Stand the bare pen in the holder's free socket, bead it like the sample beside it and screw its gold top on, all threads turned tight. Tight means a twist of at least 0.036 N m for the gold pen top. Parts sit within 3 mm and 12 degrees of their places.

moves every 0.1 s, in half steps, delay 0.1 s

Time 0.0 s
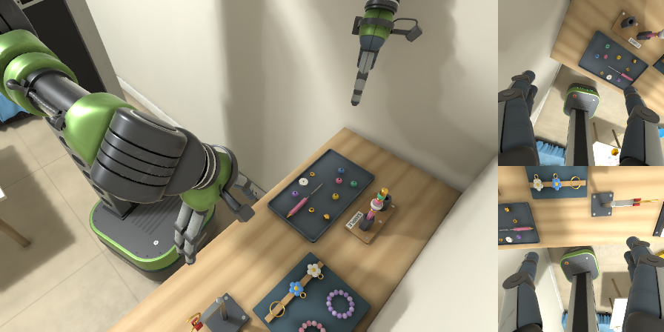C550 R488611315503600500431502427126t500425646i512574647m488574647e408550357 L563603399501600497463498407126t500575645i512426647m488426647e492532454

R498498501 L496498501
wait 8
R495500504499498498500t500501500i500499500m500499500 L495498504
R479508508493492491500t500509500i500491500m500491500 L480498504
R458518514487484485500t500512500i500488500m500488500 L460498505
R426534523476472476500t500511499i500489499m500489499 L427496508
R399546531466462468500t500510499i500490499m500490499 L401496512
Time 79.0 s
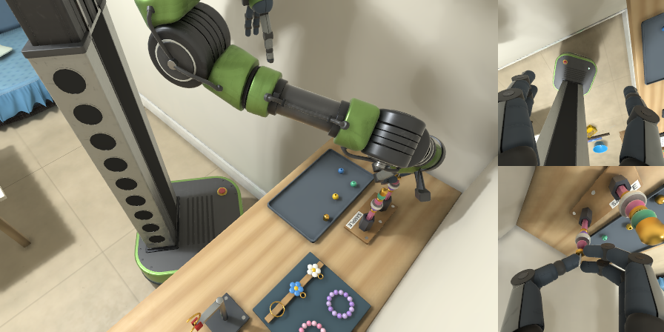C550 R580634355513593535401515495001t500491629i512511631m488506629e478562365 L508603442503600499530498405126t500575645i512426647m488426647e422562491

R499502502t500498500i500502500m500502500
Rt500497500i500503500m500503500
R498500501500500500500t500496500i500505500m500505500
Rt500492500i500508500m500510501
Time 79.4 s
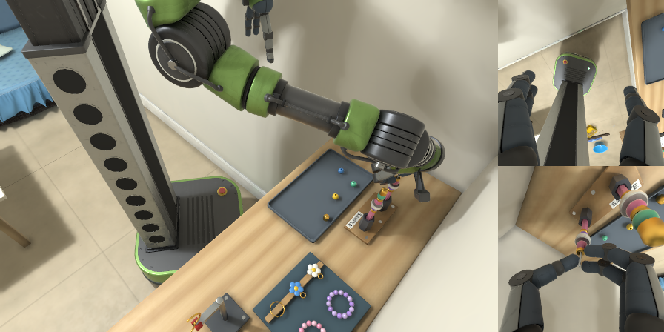C550 R580634355513593535401515495007t500488629i512514631m488509629e478562365 L508603442503600499530498405126t500575645i512426647m488426647e422562491

Rt500492500i500506499m500510501
Ri500503499m500508501
hold
hold
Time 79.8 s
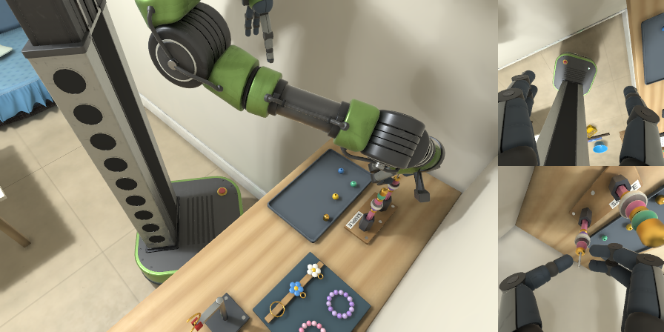C550 R580634355513593535401515495022t500480629i512519631m488518630e478562365 L508603442503600499530498405126t500575645i512426647m488426647e422562491

R498490509
R496480522
R491482542490500493500
R482498559468500482500
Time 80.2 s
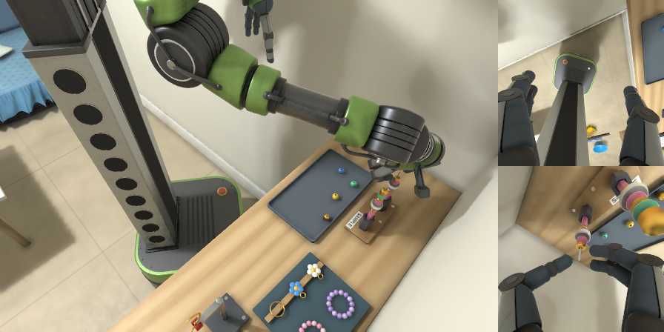C550 R580632358513593534401516495022t500480629i512519631m488519630e476562367 L508603442502600499530498405126t500575645i512426647m488426647e422562491

R469526565450500471500
R458554558440498463500
R452580543447492476500
R454602534468484503500
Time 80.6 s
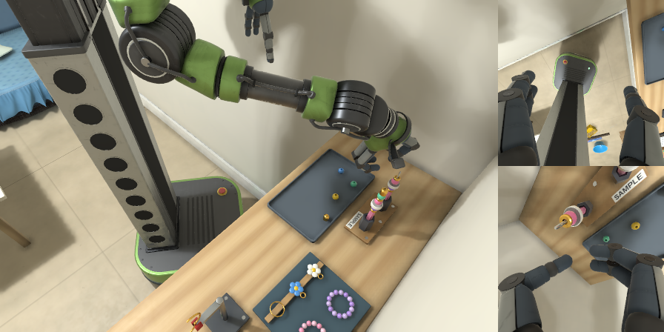C550 R574640367529596504405529486022t500480629i512519631m488519630e460565373 L507603442503600499530498405126t500575645i512426647m488426647e422562491

R462604526486482531500
R473592520499486546500
R481562514501490541500
hold
